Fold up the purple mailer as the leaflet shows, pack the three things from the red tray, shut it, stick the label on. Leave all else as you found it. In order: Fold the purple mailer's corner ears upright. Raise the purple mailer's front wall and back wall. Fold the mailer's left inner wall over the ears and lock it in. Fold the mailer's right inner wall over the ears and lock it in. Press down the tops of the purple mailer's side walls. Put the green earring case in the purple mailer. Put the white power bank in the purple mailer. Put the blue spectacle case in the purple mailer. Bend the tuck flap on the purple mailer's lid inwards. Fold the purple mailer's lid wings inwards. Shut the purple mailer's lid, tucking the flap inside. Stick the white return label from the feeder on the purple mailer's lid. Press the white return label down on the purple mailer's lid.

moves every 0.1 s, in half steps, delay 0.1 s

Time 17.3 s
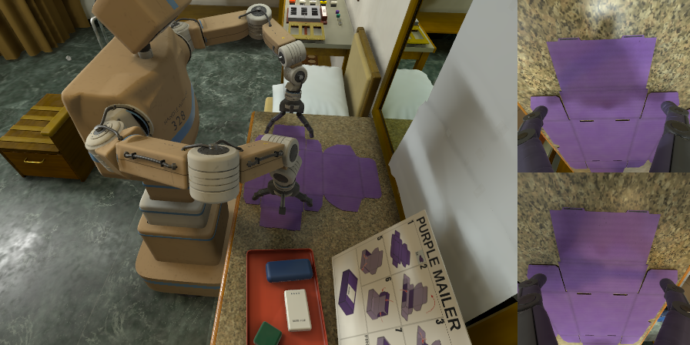C548 R516691385502597523401499513126t500411636i500589637e476597337 L527690469496597476599501487126t500589636i500411637e497605526

R495524491 L497526513510500497500
R498518501 L497520503
R499508504 L497510497
hold
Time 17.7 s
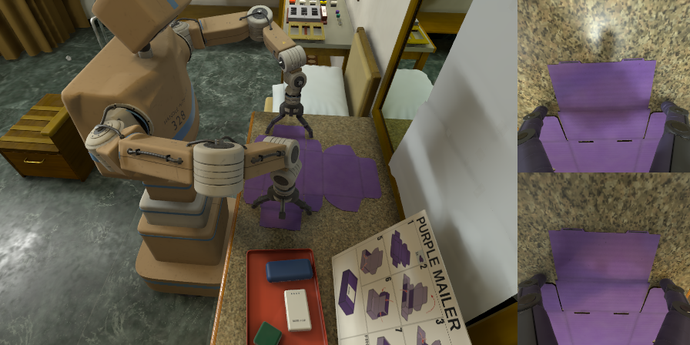C548 R515696382502599516401499513126t500410636i500589637e478598339 L528696473497599484599501487126t500590636i500411637e498606523

Rt500499500i500499501
Rt500502502i500495503
hold
R498502509t500504502 L496500493
R500502515t500503502i500496502 L496500486
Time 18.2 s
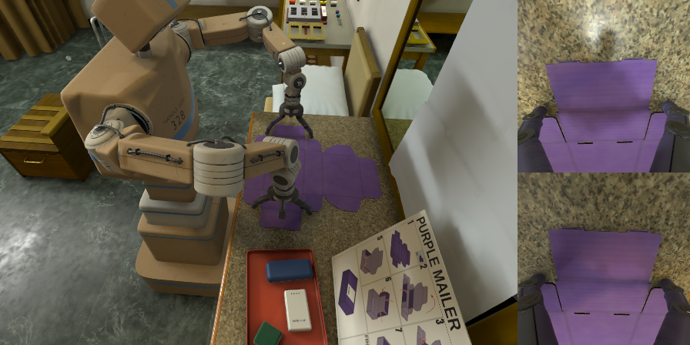C548 R516696382502599516401500513126t500410636i500589637e478598340 L528696472498599485599500487126t500590636i500411637e498607523

R499502519i500497501 L495500483t500499501i500501501
R498502517i500497502 L494500485
R498498517 L494496487
R498494517i500496503 L494492487i500502501
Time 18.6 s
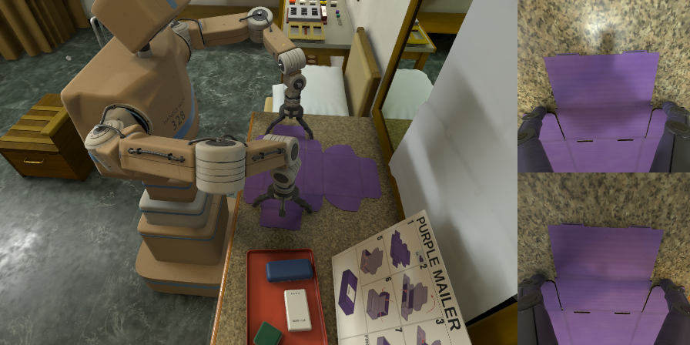C548 R516696383502599515401500514126t500410636i500589637e479598341 L528696471498599485599500487126t500591636i500410637e498607521

R498490515508500500500i500496502 L496488486492500502500t500497501
R498486515512500499500i500497501 L496484486486500504500t500497502
Rt500502501i500498501 Li500503502
R500492516506498498500 L494492487494500500500
